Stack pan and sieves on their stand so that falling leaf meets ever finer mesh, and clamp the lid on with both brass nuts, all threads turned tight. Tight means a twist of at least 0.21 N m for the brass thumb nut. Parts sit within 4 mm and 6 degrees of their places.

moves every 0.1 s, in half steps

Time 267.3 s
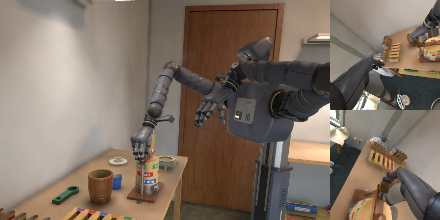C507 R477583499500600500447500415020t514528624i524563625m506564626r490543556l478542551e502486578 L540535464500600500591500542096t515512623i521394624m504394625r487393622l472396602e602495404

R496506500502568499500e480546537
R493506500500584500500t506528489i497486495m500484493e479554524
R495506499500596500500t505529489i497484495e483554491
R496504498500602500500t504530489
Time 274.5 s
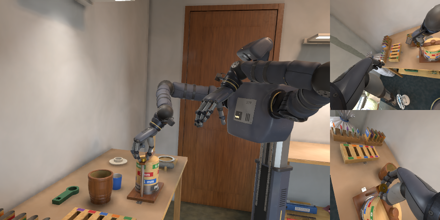C507 R477583499501600499405500469020t515529624i524565625m505564624r490543556l478542551e495511585 L540535465500600500591500542096t515512623i521394624m504394625r487393622l472396602e602495404

R493502497503606501500
R495502499502608499500e508506416
R495502499502608499500
R495502499502606499500e516514422
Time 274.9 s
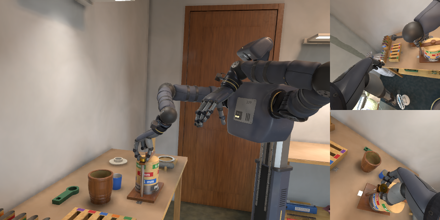C507 R477583498500600499412501548020t515529624i524565625m505564625r490543556l478542551e496515566 L540535464500600500591500542096t515512623i521394624m504394625r487393622l472396602e602494404

R495502499502606499500
R496502500502598499500e519516442
R496502500502582499500e518494452 Le507492500
R496502500502556499500e513478471
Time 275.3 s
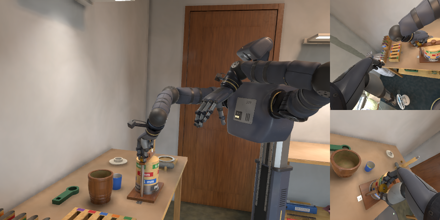C507 R477583498499600500460500592020t515529624i524565625m505564625r490543556l478542551e501519550 L540535464500600500591500542096t515512623i521394624m504394625r487393622l472396602e602495404

hold
R496502500501506497500m501487495
hold
hold
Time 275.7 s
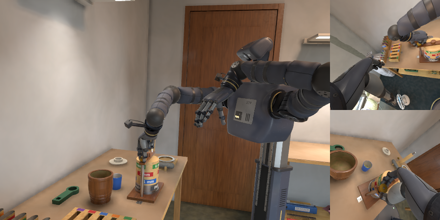C507 R477583498500600500466500594021t515529624i524565625m506565625r490543556l478542551e502518548 L540535464500600500591500542096t515512623i521394624m504394625r487393622l472396602e602495404

R496504500500498500500t502517495i499492497m499493497
R496504500500492500500t499500500i499500500m499500500
R496504500499476498500t500499500i500502500m499501500
R496504500501454497500t500498500i500503500m500503500
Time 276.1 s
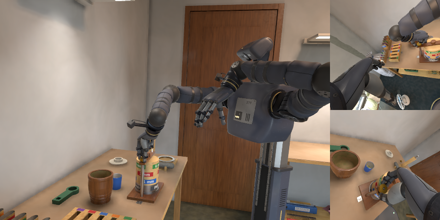C507 R476583499499600500453500588025t515526625i524566625m505566625r490543556l478542551e501517549 L540535464500600500591500542096t515512623i521394624m504394625r487393622l472396602e602495404

R496504500501428497500t500498500i500504500m500504500
R496504498499406498500t499493499i500507500m500508500r500499502l500499501e478454572
R497504499499398498500i500505500m500506500r500497503l501497503
R498504501500396500500m501504500r500498506l500499504
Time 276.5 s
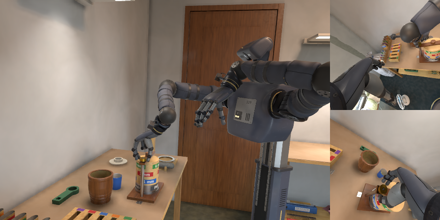C507 R476583499500600500407500537038t515520624i524573625m505573625r490541558l478540553e497511562 L540535464500600500591500542096t515512623i521394624m504394625r487393622l472396602e602495404

R499504498500396500500t500499500r500499504l500499503e487466594
R498504497499396498500r500500503l500501504
R498504497499398498500t500501500r500500502l501499504e496480598
R496502498499400498500t500501500r500500502l501499504
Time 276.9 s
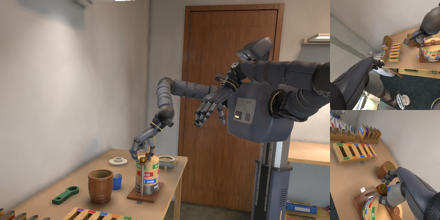C507 R476583499500600500405500468039t515519624i524573625m506573625r490540562l478540557e495507581 L540535464500600500591500542096t515512623i521394624m504394625r487393622l472396602e602495404

R496502498500408500500r500500502
R497504499499416498500r500500502e508474556
R496504498499424498500r500500502
R493502497499438498500r500500502
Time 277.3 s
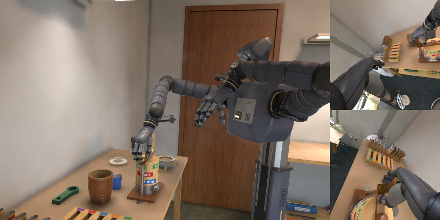C507 R477583499500600500450500414038t515520624i524573625m506573625r490540565l479539559e496505591 L540535464500600500591500542096t515512623i521394624m504394625r487393622l472396602e602495404

R492504498500446500500
R492502498500446500500
R493502497500444500500e498544527
R495504499500442500500e498566527
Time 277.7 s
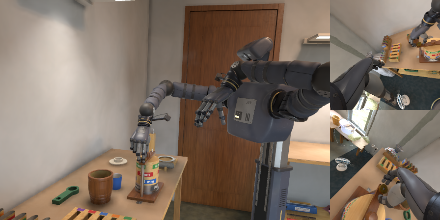C507 R477583499500600500489500401038t515520624i524573625m506573625r490540566l479539559e496511594 L540535464500600500591500542096t515512623i521394624m504394625r487393622l472396602e602495404

R494504501500438500500
R495502499500428500500
R495502496500418500500
R495504496500410500500
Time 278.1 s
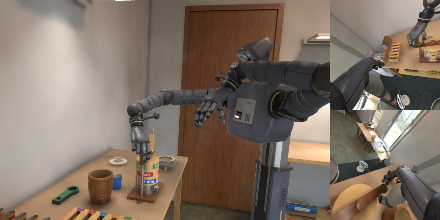C507 R476583499500600500544500410038t515520624i524573625m506573625r490540566l479539559e495524589 L540535464500600500591500542096t515512623i521394624m504394625r487393622l472396602e602495404

R495506496500402500500e501510427
R493506497501396502500
R491504496501396502500
R491504493501408502500
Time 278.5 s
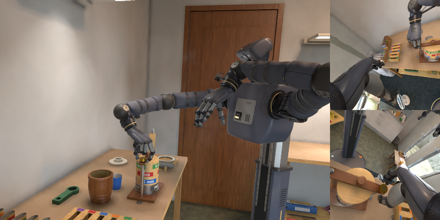C507 R477583498501600499594499466038t515520624i524573625m506573625r490540566l479539559e497528565 L540535464500600500591500542096t515512623i521394624m504394625r487393622l472396602e602495404

R490504495501426502500e521484427
R488504496501456502500
R488504496503484501500
hold
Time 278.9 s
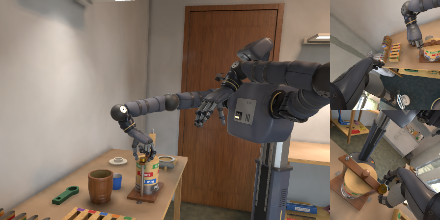C507 R477583498501600499600499493038t515520624i524573625m506573625r490540566l479539559e501527550 L540535464500600500591500542096t515512623i521394624m504394625r487393622l472396602e602495404

hold
R488506496501500502500
hold
Rt500506500i500494500m500494500
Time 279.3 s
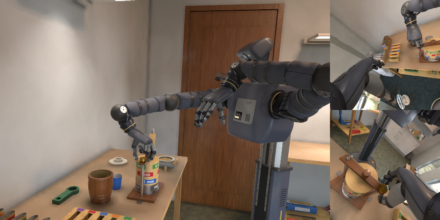C507 R476583499500600500600500493038t515520624i524573625m506573625r490540566l479539559e501527550 L540535464500600500591500542096t515512623i521394624m504394625r487393622l472396602e602495404

R490504495500502500500t500511500i500489500m500489500
R490504495500506500500t500511500i500489500m500488500
R491504493500516500500t500501500i499500500m500499500
R492504495500536500500t501510497i499497498m500496497r500500499l500500499
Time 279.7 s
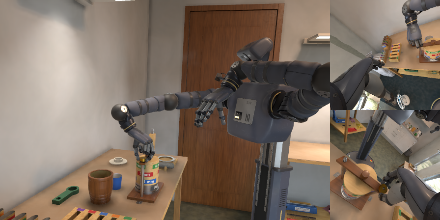C507 R476583499499600500599501483025t515526625i524566625m506566626r490540566l479539559e500527553 L540535464500600500591500542096t515512623i521394624m504394625r487393622l472396602e603495404

R493506497502570499500t502522492i498492496m499491495r500500497l500500497
R495504499501596497500t503527490i498488496m499489495l501500497e469490650
R496502500497606499500t504528489i498486496m499488495r500500497
R497502499498606501500r500500497l501501498e489476642
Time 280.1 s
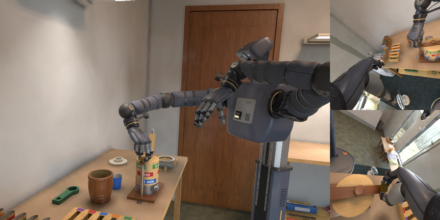C507 R476583499500600501571501429021t514529623i524566625m506565624r490540563l479539556e495527577 L540535464500600500591500542096t515512623i521394624m504394625r487393622l472396602e602495404

R498502497500600500500t504526490l500500498
R498502497499592498500r500500497l500500498e502444590
R496502498497580499500r500500497l500500498
R496502498498568501500t503523491i498488496m500490496l500501498
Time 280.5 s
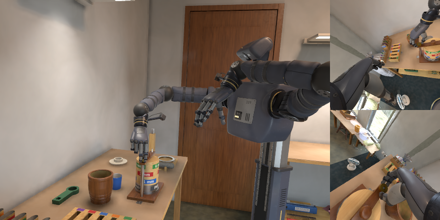C507 R476583499500600500502500400021t514529623i524566625m505565624r491540559l479539554e495519593 L540535464500600500591500542096t515512623i521394624m504394625r487393622l472396602e602494404

R496502498500562500500t503520493i498489497m500491497r500501497l500501498e507428519
R495502496500558500500t503517494i498491497m500493497l500501498
R495502496500556500500t503517495r499501498e509424492
R496502498502556499500t503520494i498489497m500491497r499501499l500501499
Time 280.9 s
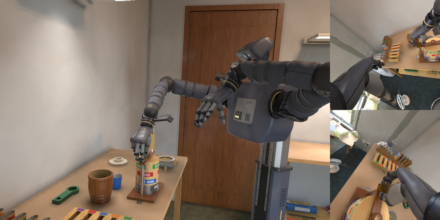C507 R477583499500600500460500408022t514529623i523566625m506565624r490541557l479541551e496506592 L540535464500600500591500542096t515512623i521394624m504394625r487393622l472396602e602495404

R496502498502560499500t503521493
R495502499500568500500r500502499l500501499
R495502499500572500500t504523492i499487496m500489496l500501500
R493502497500586500500t504526490i498485495m500488495e499496463
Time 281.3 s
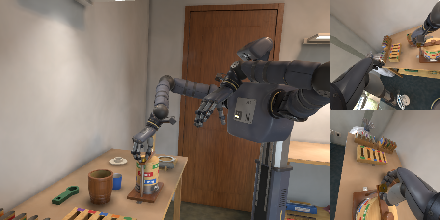C507 R477583499500600500420500440021t515529623i524566625m506565625r490543556l478542551e496504588 L540535464500600500591500542096t515512623i521394624m504394625r487393622l472396602e602495404

R493502497500600500500t503521493i498488496m500491496
R495502496500606500500t502519494i498490497m500492497e504496425
R493502497502608499500t502522492i498488496m500491496
R495502499502608499500t503526490i498487496m500490496e512504416
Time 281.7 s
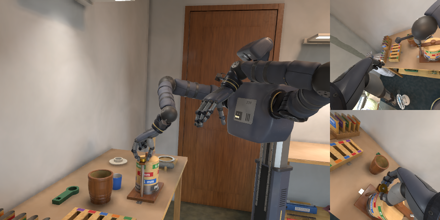C507 R477583499500600500400500506021t515528624i523565625m506565624r490543556l478542551e496506571 L540535464500600500591500542096t515512623i521394624m504394625r487393622l472396602e602495404

R495502499502610499500t503528489i498486495m500489495
R495502499502610499500
R495502499502608499500e519524435
R496502500502594499500
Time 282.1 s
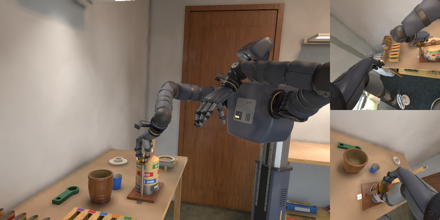C507 R476583498500600500444500583021t514529624i523565624m506565624r490543556l478542551e500513553 L540535464500600500591500542096t515512623i521394624m504394625r487393622l472396602e602495404

R496502500502574499500
R497502499502546499500
hold
R496502500499504498500
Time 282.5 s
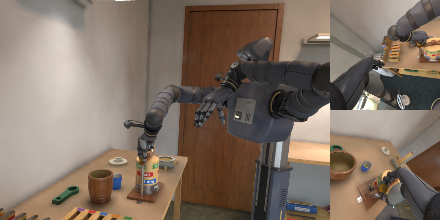C507 R476583498499600500468499595021t514529624i523565624m506565624r490543556l478542551e503517547 L540535464500600500591500542096t515512623i521394624m504394625r487393622l472396602e602495404

hold
Rt504523492i499489497m500491496
R496502500499498498500t502510498i499495499m500496499
R496502500499494498500t500499500i500501500m500501500
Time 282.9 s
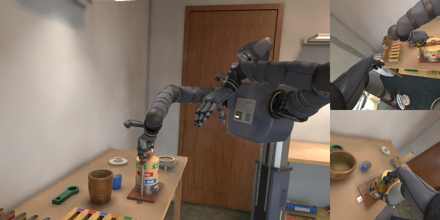C507 R476583499500600500467500595022t514528624i524565625m506565625r490543556l478542551e503517547 L540535464500600500591500542096t515512623i521394624m504394625r487393622l472396602e602495404

R496502500502480499500t499498500i499502500m500502500
R496504498502460499500t499498500i500503500m500503500e489466532
R496504498499432498500t499498499i500504500m500504500
R497504499499408498500t500494499i500505500m500506500r500498504l501498502
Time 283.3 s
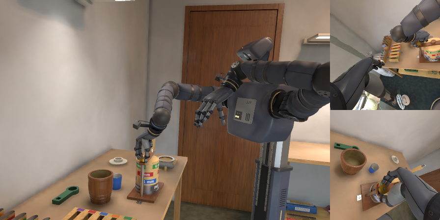C507 R476583499500600500433500574030t514524624i523569625m506568625r490543556l478542551e501513552 L540535464500600500591500542096t515512623i521394624m504394625r487393622l472396602e602495404

R497504499499398498500t501494500r500499504l500499503e478454581
R497504499499396498500t501496501i500503501m500504501r500498507l501498506
R499504498500398500500t501500501l500499504e486462590
R498504497500398500500r500500504
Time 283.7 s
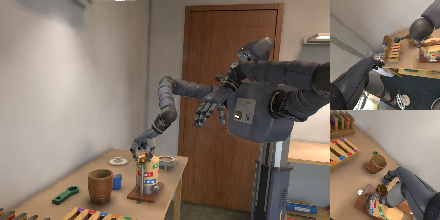C507 R476583499500600500400500504038t515519624i523573626m506573625r490541563l478540556e497506569 L540535464500600500591500542096t515512623i521394624m504394625r487393622l472396602e602495404

R498504497499396498500r500500502l500500502e493480597
R499504498499396498500r500500502
R497502499499404498500e503486582
R497504499499412498500r500500502l500500501e507478559
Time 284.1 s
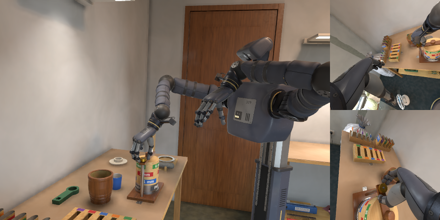C507 R477583499500600501425500433038t515520624i523573626m506573625r490541565l478540558e496504586 L540535465500600500591500542096t515512623i521394624m504394625r487393622l472396602e602495404

R495504496499422498500e509468539
R495504496499436498500
R493502497500446500500r500499500l501500501
R492502498500448500500e499522533
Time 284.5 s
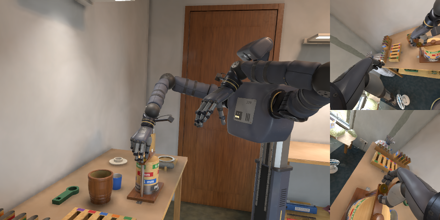C507 R477583499500600500465500406038t515520624i523573626m506573625r490540566l479540559e497502590 L540535464500600500591500542096t515512623i521394624m504394625r487393622l472396602e602495404

R492502498500446500500l501499501e495554538
R493504500500444500500e496570535
R495504499500442500500e498570524
R495504499500434500500
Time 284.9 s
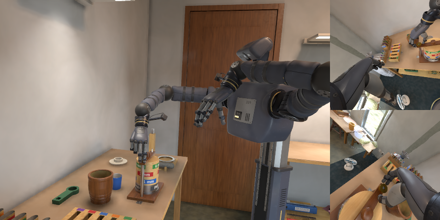C507 R476583499500600500507500400038t515520624i523573626m506573625r490540566l479539560e495518594 L540535465500600500591500542096t515512623i521394624m504394625r487393622l472396602e602495404

R496504498500424500500
R495502496500416500500
R495504496500404500500
R493504497498396501500e502504415
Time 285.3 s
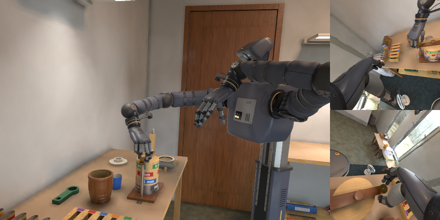C507 R477583499501600500569499427038t515520624i523573626m506573625r490540566l479539560e495528581 L540535465500600500591500542096t515512623i521394624m504394625r487393622l472396602e602495404

R493506497499396503500
R492504495501404502500
R490504495503418501500
R490504495502442503500
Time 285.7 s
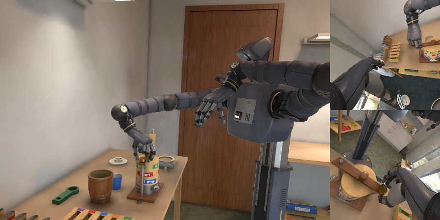C507 R477583498501600499599499485038t515520624i523573626m506573625r490540566l479539560e499528556 L540535464500600500591500542096t515512623i521394624m504394625r487393622l472396602e602495404

R488504496502472503500
hold
hold
hold
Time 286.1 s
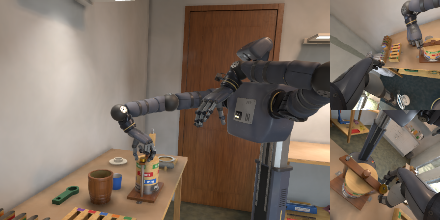C507 R476583499500600499600500492038t515520624i523573626m506573625r490540566l479539560e501528551 L540535465500600500591500542096t515512623i521394624m504394625r487393622l472396602e602495404

Rt500508500i500491500m500492500
R490506492500504500500t500512500i500488500m500488500
R491504493500514500500t500506500i500496500m500494500
R491504496502528499500t501508498i500496498m500497498r500501499l500500499e476488561
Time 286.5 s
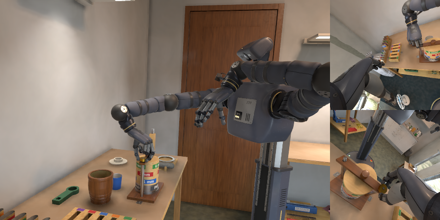C507 R476583498500600500599500485025t514526625i524566626m506566626r490540566l479539560e501528553 L540535464500600500591500542096t515512623i521394624m504394625r487393622l472396602e602495404

R493506500502558499500t502520493i498491496m500494496r500500497l500500498e467488604
R495504499500590500500t504530488i498484494m499487494l501500497
R497502499499604498500t504530489r500500497e473490656
R497502499499604498500t505530489i498483495m500486495r500500497l501500497
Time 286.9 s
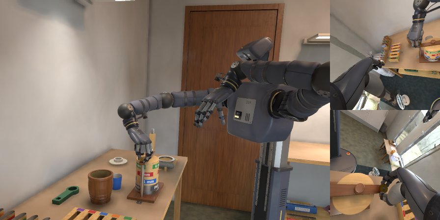C507 R476584499500600501568501427020t513530624i524565625m505565624r490540563l480539557e495527575 L540535465500600500591500542096t515512623i521394624m504394625r487393622l472396602e602495404

R497502499500604500500r500500497
R496502498498600501500t506529488r500500497l500500498e502446604
R498502497497586499500i496483494m499486494r500500497l500500498
R497502499497570499500t505527489i496485495m499488495l500500498
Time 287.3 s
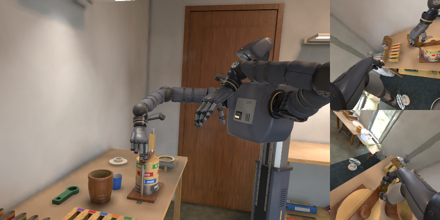C507 R476584499500600500505500400020t514529624i524565625m506565625r491540559l479539554e495520593 L540535464500600500591500542096t515512623i521394624m504394625r487393622l472396602e603495404

R496502498500562500500t506530488i496483494m499486494r500501497l500501498e508428528
R495502496501560502500
R496502498500556500500t504524491i498485495m500489496l500501499e509424495
R496502498500554500500t503523492i498487496m500491497r499501499l500501499
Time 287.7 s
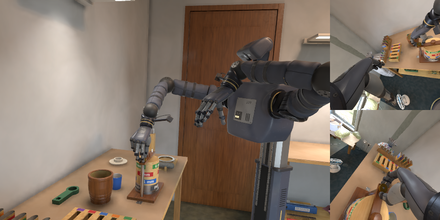C507 R477584499500600500462500407021t515529624i524565625m506565625r491541557l479540552e496507593 L540535464500600500591500542096t515512623i521394624m504394625r487393622l472396602e602495404

R496502498502560499500t504525491i498485495m500489496
R496502498502568499500t505529489i497484495m500488495r499501499l500501499
R496502498500572500500t505530488i497483494m500487494r500502499l500501499
R496502498500584500500e498500466
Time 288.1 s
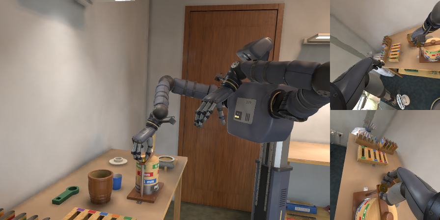C507 R477584499501600499421500439021t515529624i523566626m506565625r490542556l478541551e496505589 L540535464500600500591500542096t515512623i521394624m504394625r487393622l472396602e602495404

R495502496503598501500i498482494
R495502496503604501500e503496424
R493502497501606502500
R493502497503608501500e511506417
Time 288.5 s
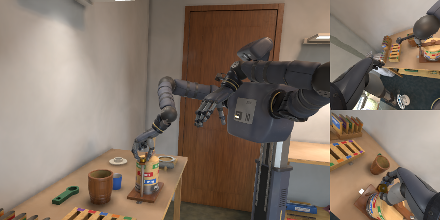C507 R477584499500600499401500512020t515529624i525564625m506564625r490543556l478542551e496506572 L540535464500600500591500542096t515512623i521394624m504394625r487393622l472396602e602495404

R495502499502608499500
R495502499502608499500e517516424
R495502499502606499500
R495502499503594498500t506530488i497485494m499488495
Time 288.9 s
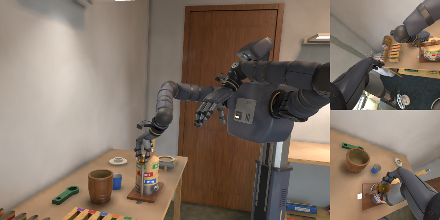C507 R477584499500600499432501573021t514529624i525564625m506564625r490543556l478542551e500512555 L540535464500600500591500542096t515512623i521394624m504394625r487393622l472396602e602495404

R495502499503578498500
R495502499502550499500
R496502500502520499500
hold
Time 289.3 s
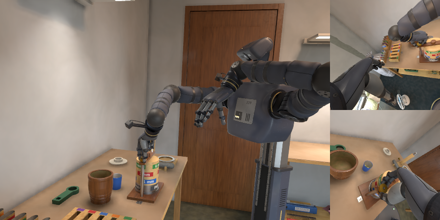C507 R477584498499600500464500593021t515529624i524564625m506564625r490543556l478542551e502517548 L540535464500600500591500542096t515512623i521394624m504394625r487393622l472396602e602495404

hold
Rt504521493i498489497m500492497
R495502499501494497500t501505499i499497499m500498499
R496502500501476497500t500499500i500501500m500501500
